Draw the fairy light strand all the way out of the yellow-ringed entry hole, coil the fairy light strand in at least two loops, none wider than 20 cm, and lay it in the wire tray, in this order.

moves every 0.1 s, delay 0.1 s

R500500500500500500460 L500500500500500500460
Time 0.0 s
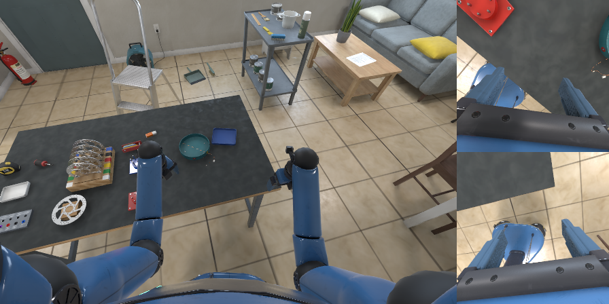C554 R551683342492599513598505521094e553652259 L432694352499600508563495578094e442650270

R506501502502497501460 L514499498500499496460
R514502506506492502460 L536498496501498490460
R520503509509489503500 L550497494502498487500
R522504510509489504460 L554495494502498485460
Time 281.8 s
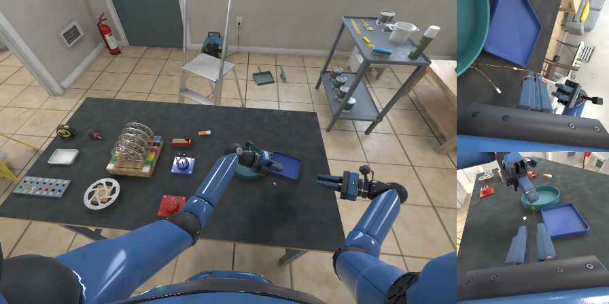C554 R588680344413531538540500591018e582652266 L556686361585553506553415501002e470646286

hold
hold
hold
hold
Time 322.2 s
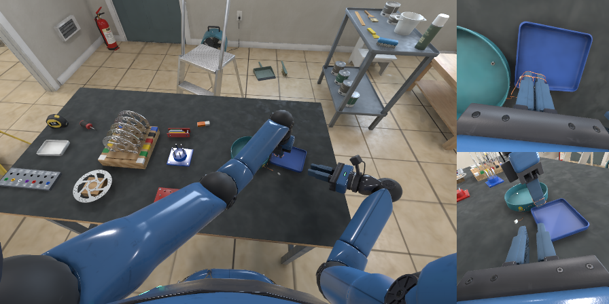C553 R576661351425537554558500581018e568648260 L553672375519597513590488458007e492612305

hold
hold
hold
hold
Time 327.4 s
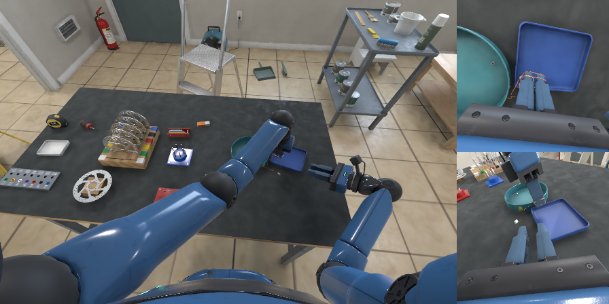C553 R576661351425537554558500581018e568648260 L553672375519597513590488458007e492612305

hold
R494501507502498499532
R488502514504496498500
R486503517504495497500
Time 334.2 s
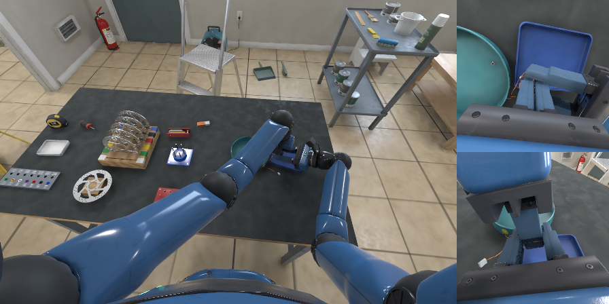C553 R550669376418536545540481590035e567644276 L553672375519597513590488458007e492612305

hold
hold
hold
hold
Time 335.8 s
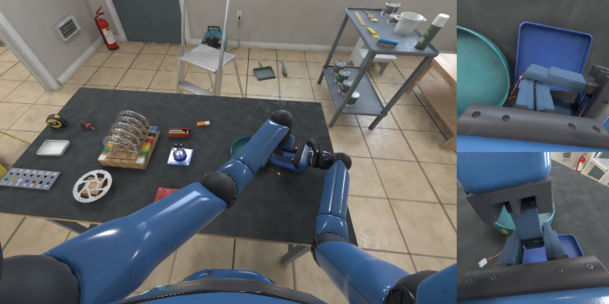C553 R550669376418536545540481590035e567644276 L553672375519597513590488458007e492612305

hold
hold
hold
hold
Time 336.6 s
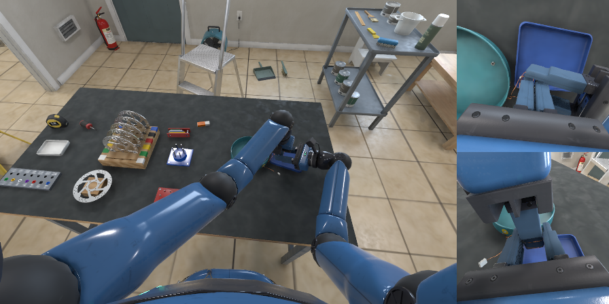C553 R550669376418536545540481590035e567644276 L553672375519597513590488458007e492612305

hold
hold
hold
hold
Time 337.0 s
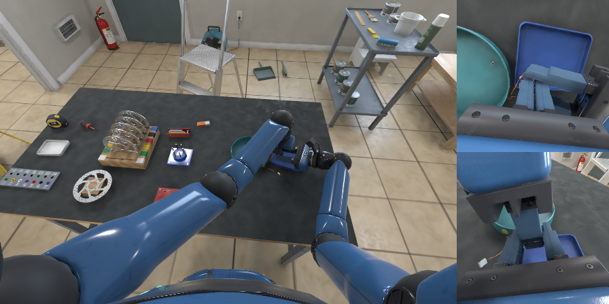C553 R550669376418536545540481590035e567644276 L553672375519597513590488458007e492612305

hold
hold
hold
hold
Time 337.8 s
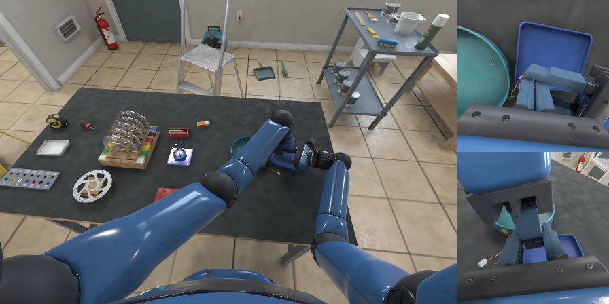C553 R550669376418536545540481590035e567644276 L553672375519597513590488458007e492612305

hold
hold
hold
hold
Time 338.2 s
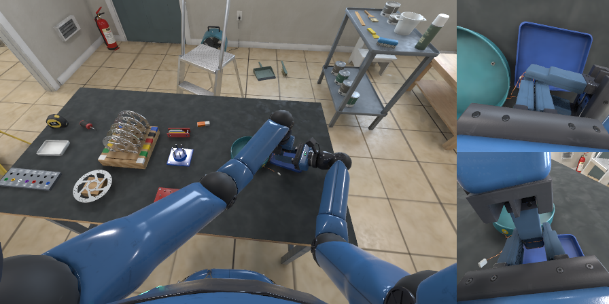C553 R550669376418536545540481590035e567644276 L553672375519597513590488458007e492612305

hold
hold
hold
hold
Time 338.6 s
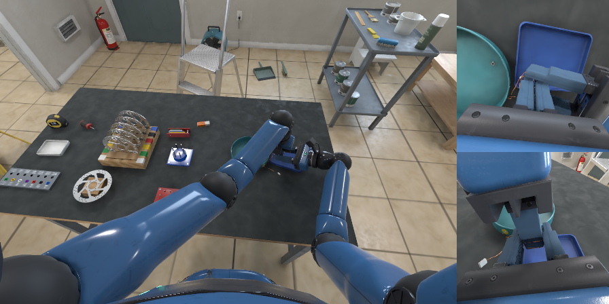C553 R550669376418536545540481590035e567644276 L553672375519597513590488458007e492612305

hold
hold
hold
hold
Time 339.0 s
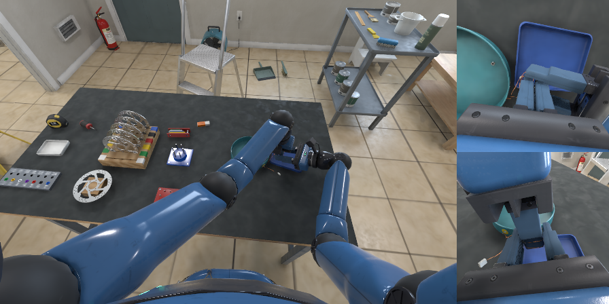C553 R550669376418536545540481590035e567644276 L553672375519597513590488458007e492612305

hold
hold
hold
hold
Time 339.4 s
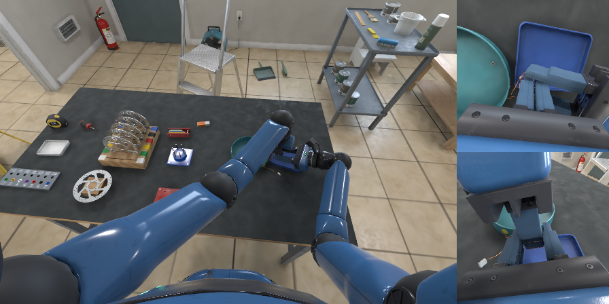C553 R550669376418536545540481590035e567644276 L553672375519597513590488458007e492612305

hold
hold
L499498499
L499496499499500499500
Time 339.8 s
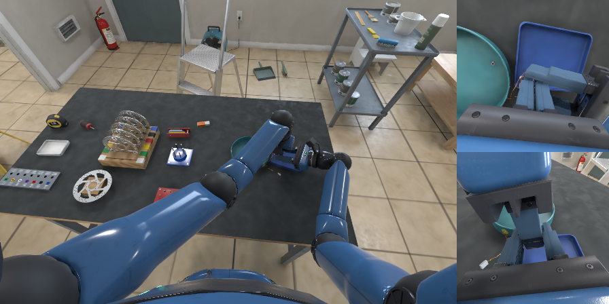C553 R550669376418536545540481590035e567644276 L553671375519597513590488458007e492612305

R500500500 L499494499
L498492499500501499500
L498492499500501499500
L498492499499500498500
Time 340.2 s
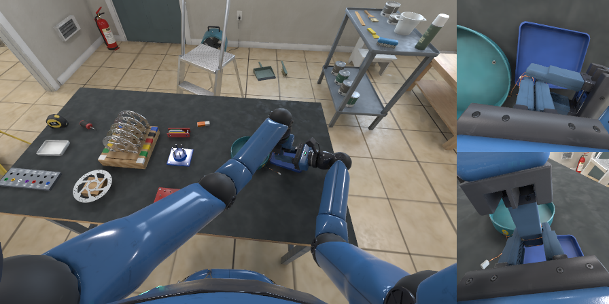C553 R550668376418536545540481590033e567644276 L552669375520597512589487457007e492613305

L499491499499500498500
L499490499499501498500
L499489498499501497500
L498489499499501497500
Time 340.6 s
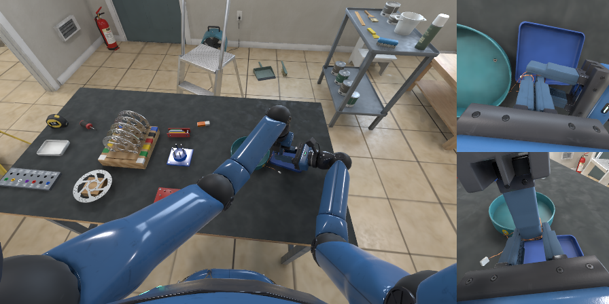C553 R550668376418536544540481590032e567644276 L552666375523597511589484457007e490614305

L497489499498501497500
L498489499498501496500
L498494498
hold
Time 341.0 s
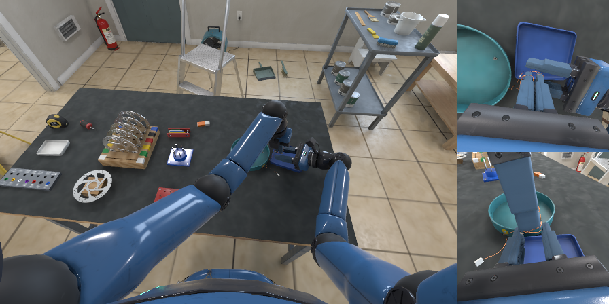C553 R550669376418536545540481590032e567644276 L551662374528596508587478456006e488616305

hold
hold
hold
hold
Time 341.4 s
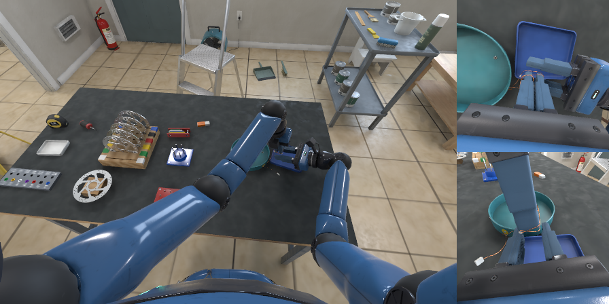C553 R550669376418536545540481589032e567644276 L551662374528596508587478456006e488616305

hold
hold
hold
hold
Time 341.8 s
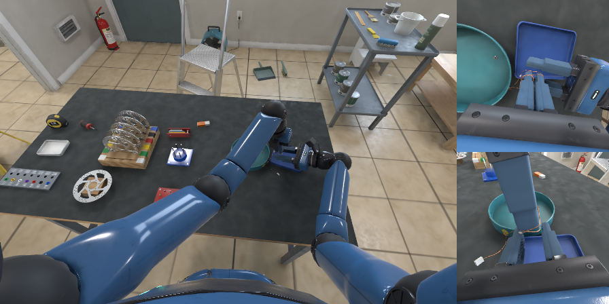C553 R550669376418536545540481589032e567644276 L551662374528596508587478456006e488616305

hold
hold
hold
hold
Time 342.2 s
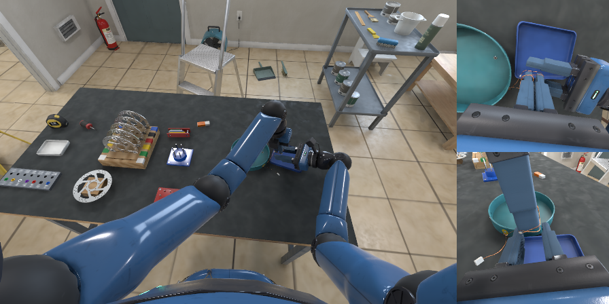C553 R550669376418536545540481590032e567644276 L551662374528596508587478456006e488616305

hold
hold
hold
hold
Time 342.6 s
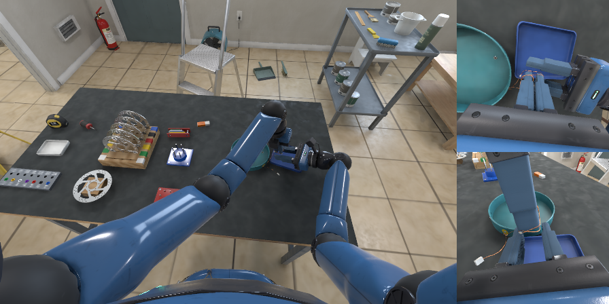C553 R550669376418536545540481590032e567644276 L551662374528596508587478456006e488616305

hold
hold
hold
hold
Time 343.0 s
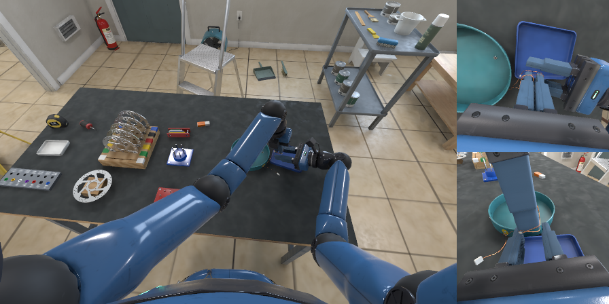C553 R550669376418536545540481590032e567644276 L551662374528596508587478456006e488616305

hold
hold
hold
hold
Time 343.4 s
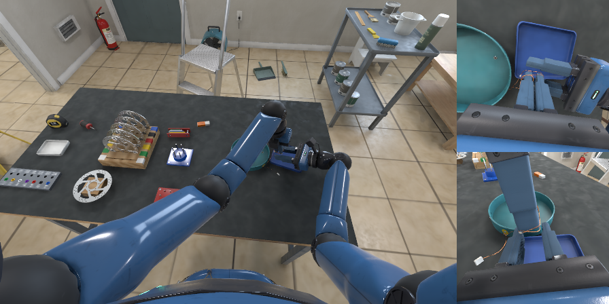C553 R550669376418536545540481590032e567644276 L551662374528596508587478456006e488616305

hold
hold
hold
hold
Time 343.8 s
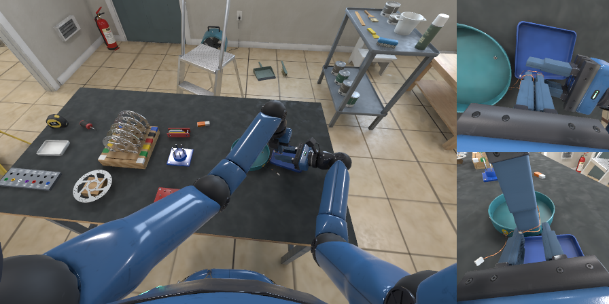C553 R550669376418536545540481590032e567644276 L551662374528596508587478456006e488616305

hold
hold
hold
hold
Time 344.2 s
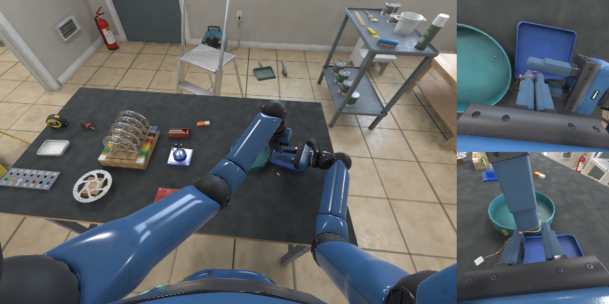C553 R550669376418536545540481590032e567644276 L551662374528596508587478456006e488616305

hold
hold
hold
hold
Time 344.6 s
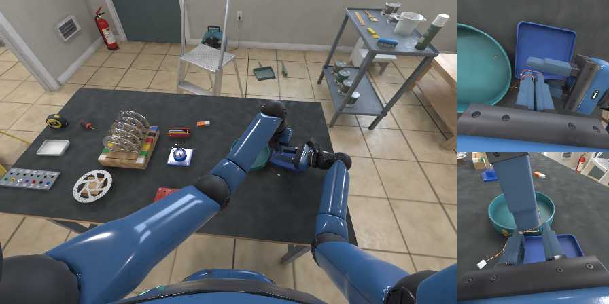C553 R550669376418536545540481590032e567644276 L551662374528596508587478456006e488616305

hold
hold
hold
hold
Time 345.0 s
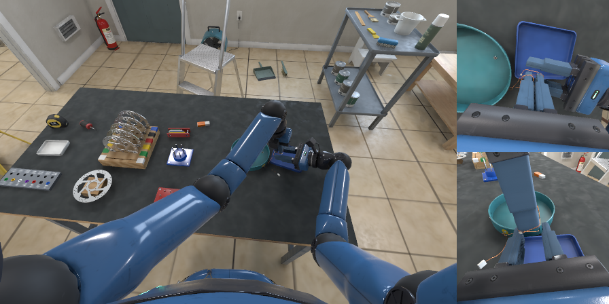C553 R550669376418536545540481590032e567644276 L551662374528596508587478456006e488616305

hold
hold
hold
hold
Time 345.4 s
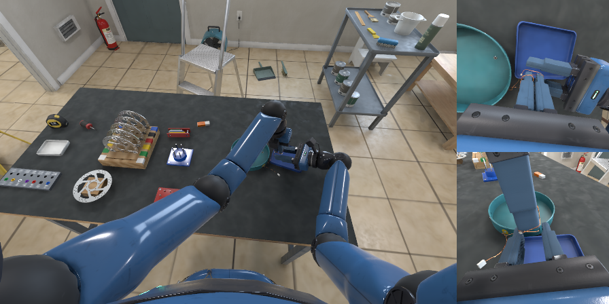C553 R550669376418536545540481590032e567644276 L551662374528596508587478456006e488616305

hold
hold
hold
hold
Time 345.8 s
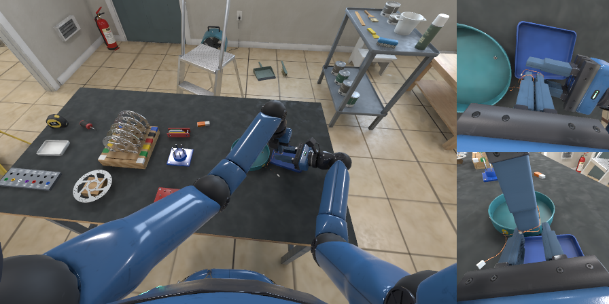C553 R550669376418536545540481590032e567644276 L551662374528596508587478456006e488616305

hold
hold
hold
hold
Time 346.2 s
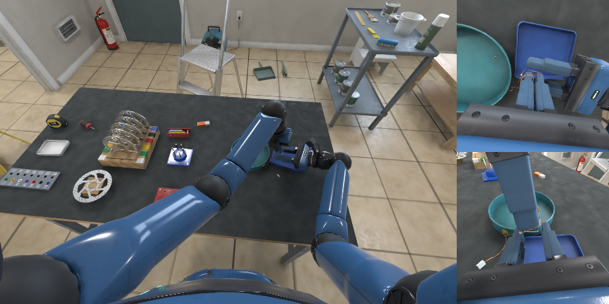C553 R550669376418536545540481590032e567644276 L551662374528596508587478456006e488616305

hold
hold
hold
hold
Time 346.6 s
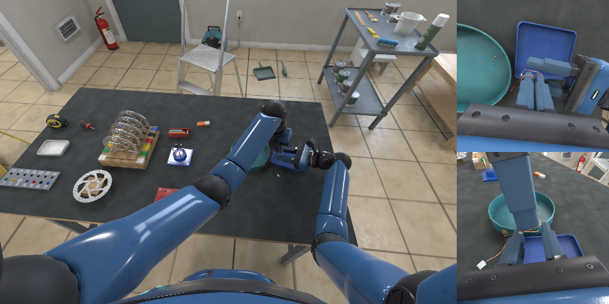C553 R550669376418536545540481590032e567644276 L551662374528596508587478456006e488616305

hold
hold
hold
hold
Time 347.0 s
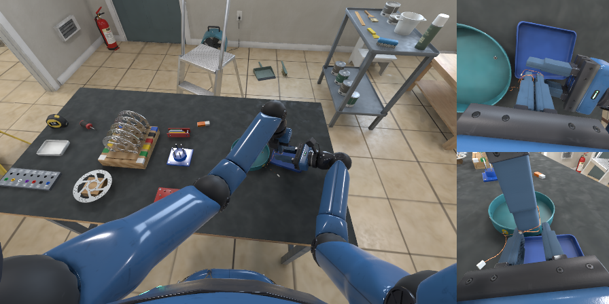C553 R550669376418536545540481590032e567644276 L551662374528596508587478456006e488616305

hold
hold
hold
hold
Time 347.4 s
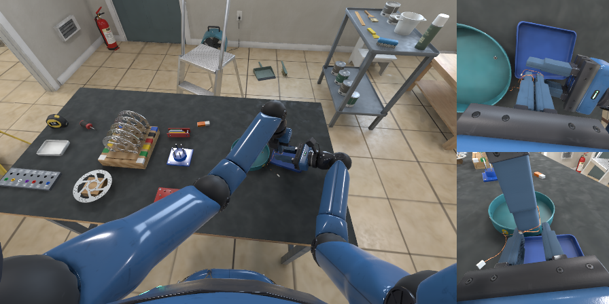C553 R550669376418536545540481590032e567644276 L551662374528596508587478456006e488616305

hold
hold
hold
hold
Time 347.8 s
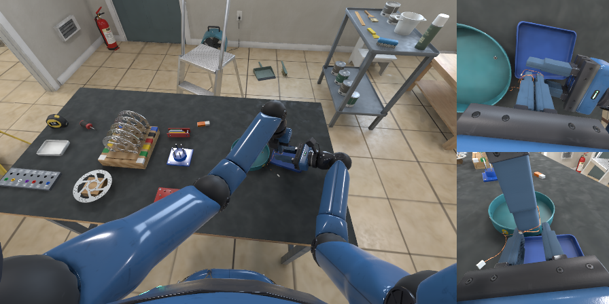C553 R550669376418536545540481590032e567644276 L551662374528596508587478456006e488616305

hold
hold
hold
hold
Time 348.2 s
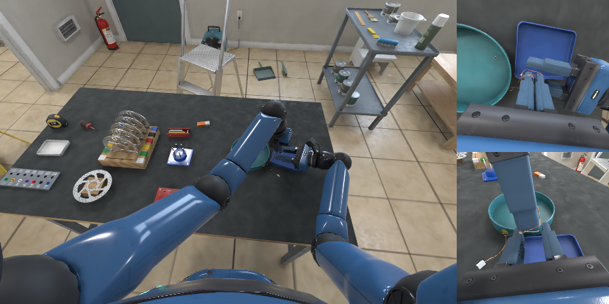C553 R550669376418536545540481590032e567644276 L551662374528596508587478456006e488616305

hold
hold
hold
hold
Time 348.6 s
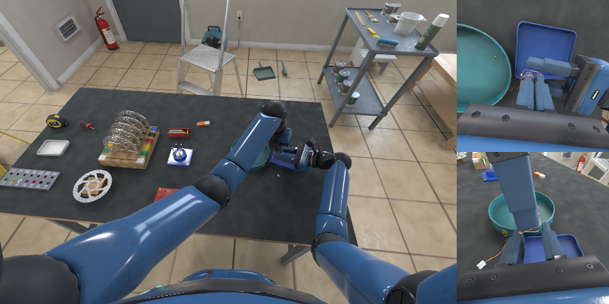C553 R550669376418536545540481590032e567644276 L551662374528596508587478456006e488616305

hold
hold
hold
hold
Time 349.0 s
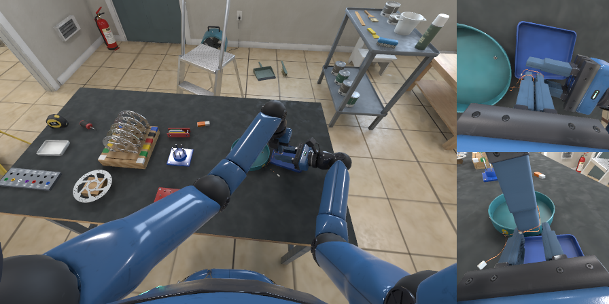C553 R550669376418536545540481590032e567644276 L551662374528596508587478456006e488616305

hold
hold
hold
hold
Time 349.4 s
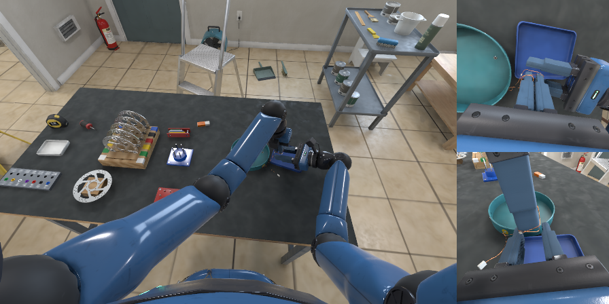C553 R550669376418536545540481590032e567644276 L551662374528596508587478456006e488616305

hold
hold
hold
hold
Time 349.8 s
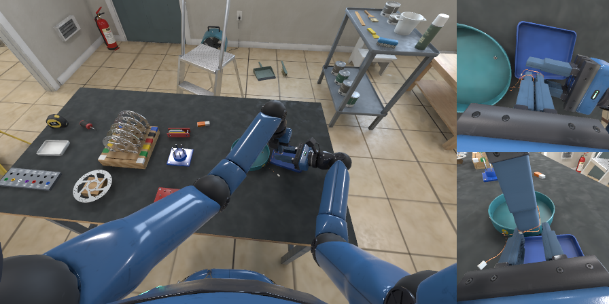C553 R550669376418536545540481590032e567644276 L551662374528596508587478456006e488616305

hold
hold
hold
hold
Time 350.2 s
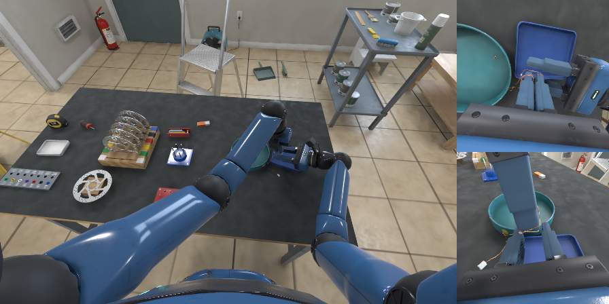C553 R550669376418536545540481590032e567644276 L551662374528596508587478456006e488616305

hold
hold
hold
hold
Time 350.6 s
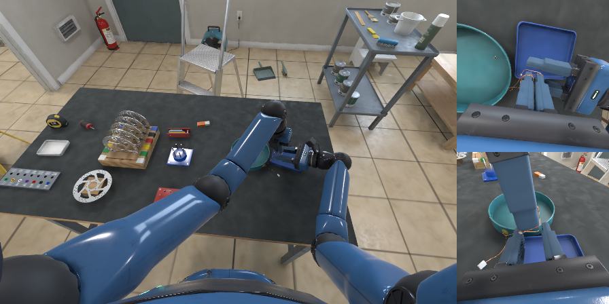C553 R550669376418536545540481590032e567644276 L551662374528596508587478456006e488616305

R500500500500500500514
hold
hold
hold
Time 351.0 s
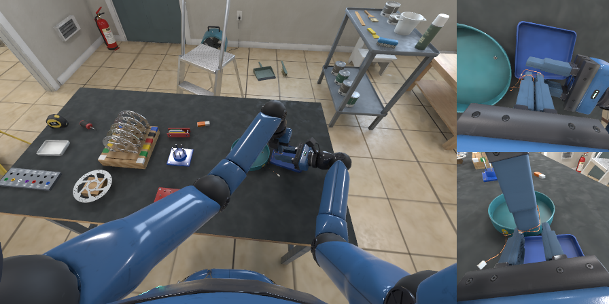C553 R550669376418536545540481590034e567644276 L551662374528596508587478456006e488616305

hold
hold
hold
hold
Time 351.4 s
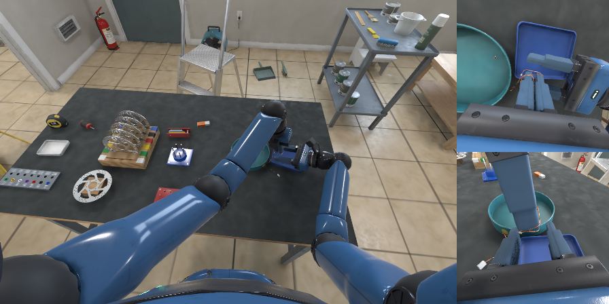C553 R550669376418536545540481590046e567644276 L551662374528596508587478456006e488616305

hold
L501501500
L501502500
L502504500
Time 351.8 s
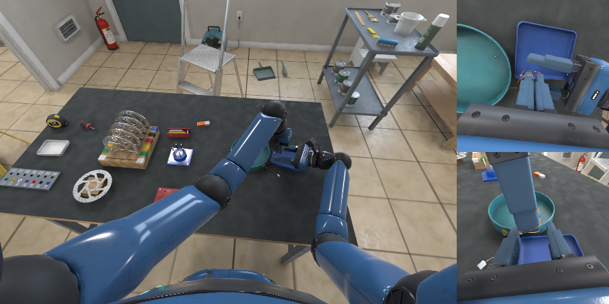C553 R550669376418536545540481590046e567644276 L551662374528596508587478456006e488616305

L503505500
L503505500
L502506500
L502506500
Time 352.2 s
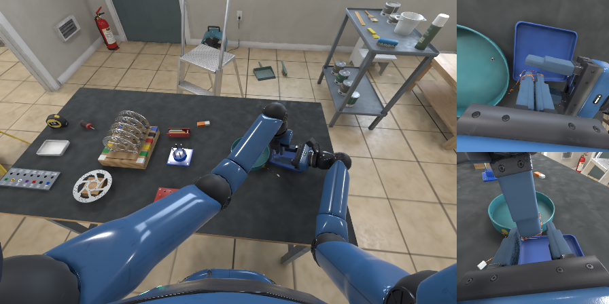C553 R550669376418536545540481590046e567644276 L552665374528596508587478456006e489615305

L502505500
hold
hold
hold
